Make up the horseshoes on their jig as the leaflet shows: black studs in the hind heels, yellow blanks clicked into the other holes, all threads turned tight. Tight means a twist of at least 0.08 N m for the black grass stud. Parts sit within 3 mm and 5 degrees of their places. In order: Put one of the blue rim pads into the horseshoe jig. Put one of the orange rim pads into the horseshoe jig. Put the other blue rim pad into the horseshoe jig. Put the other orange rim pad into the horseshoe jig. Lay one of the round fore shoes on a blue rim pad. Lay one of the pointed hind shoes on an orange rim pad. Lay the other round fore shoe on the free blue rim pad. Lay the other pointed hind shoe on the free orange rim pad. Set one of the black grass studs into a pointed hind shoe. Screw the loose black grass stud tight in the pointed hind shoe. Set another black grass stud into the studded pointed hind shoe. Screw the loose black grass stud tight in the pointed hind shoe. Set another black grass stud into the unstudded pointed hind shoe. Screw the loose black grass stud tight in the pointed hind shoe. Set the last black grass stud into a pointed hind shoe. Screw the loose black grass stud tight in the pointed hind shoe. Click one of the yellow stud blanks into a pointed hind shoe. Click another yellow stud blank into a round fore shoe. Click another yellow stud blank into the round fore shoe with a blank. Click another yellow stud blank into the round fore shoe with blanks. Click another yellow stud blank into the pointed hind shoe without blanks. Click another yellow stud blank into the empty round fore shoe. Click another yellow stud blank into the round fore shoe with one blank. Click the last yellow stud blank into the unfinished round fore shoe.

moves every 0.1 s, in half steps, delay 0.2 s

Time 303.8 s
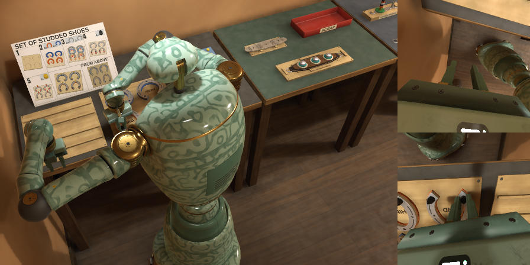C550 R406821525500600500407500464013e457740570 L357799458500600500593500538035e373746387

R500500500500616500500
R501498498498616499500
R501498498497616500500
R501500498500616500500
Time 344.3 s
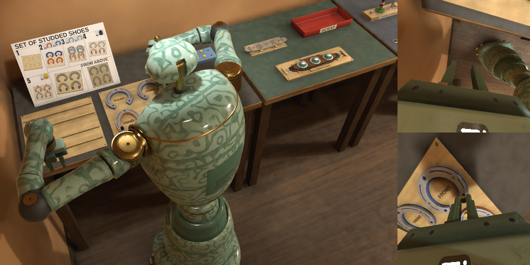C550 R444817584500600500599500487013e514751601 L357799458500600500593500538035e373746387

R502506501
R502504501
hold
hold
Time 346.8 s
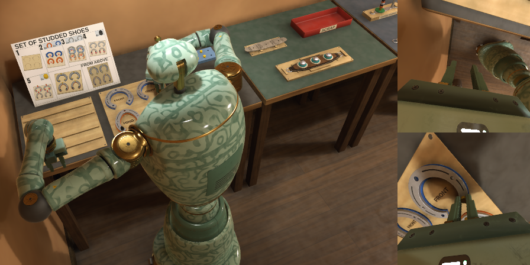C550 R445822584500600500599500487013e514754600 L357799458500600501593500538035e373746387

R500524500
hold
R500518500
R500512500
R500508500
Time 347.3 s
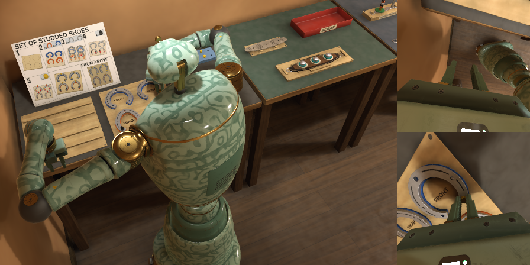C550 R445823584500600500599500487013e514754600 L357799458500600501593500538035e373746387

R500506500
hold
hold
R500506500500500500513
hold
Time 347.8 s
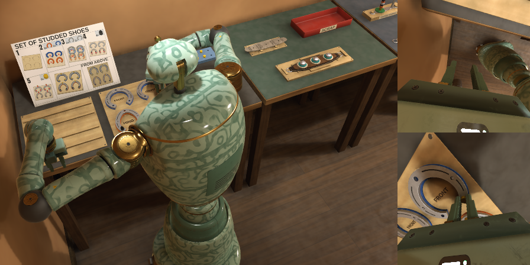C550 R445823584500600500599500487018e514754600 L357799458500600500593500538035e373746387

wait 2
R503500500
R503492500
R506474505
R514452515
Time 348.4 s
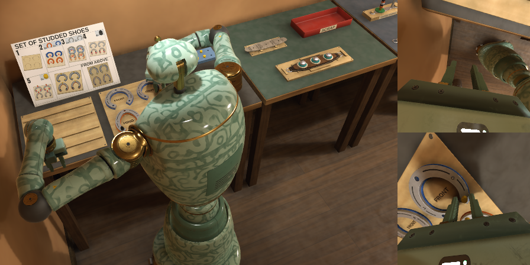C550 R445822584500600500599500487026e514754600 L357799458500600500593500538035e373746387

R529452534
R550470560
R565488579
R574496588
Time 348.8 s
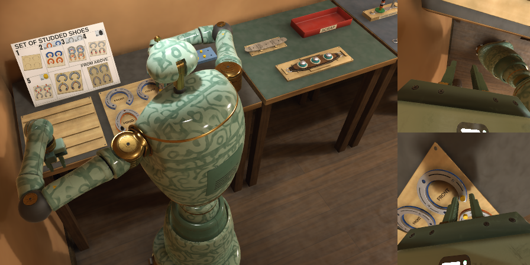C550 R451814592500600500599500487026e522749601 L357799458500600500593500538035e373746387

R577498591
R577500593e562488487
R577500593
R577498593
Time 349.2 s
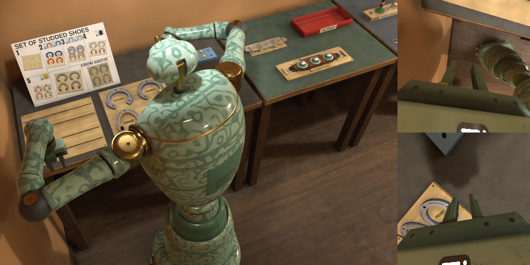C550 R465813609500600500599500487026e537747599 L357799458500600500593500538035e373746387

R577500593
R577500593
R577500593
R574500588
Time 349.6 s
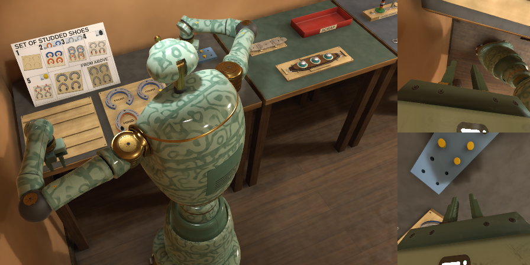C550 R481813630500600499599500487026e545747597 L357799458500600500593500538035e373746387

R563510575
R547522558
R528528536
R512524517
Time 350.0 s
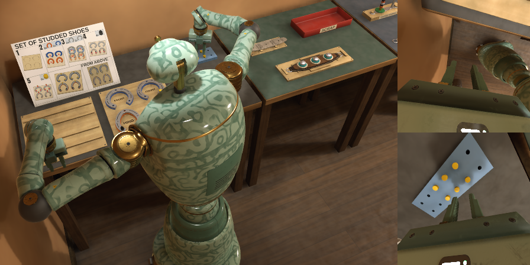C550 R496815648500600499599500487026e545748597 L357799458500600500593500538035e373746387

R502516504
R498508499
R498504499
R500502500
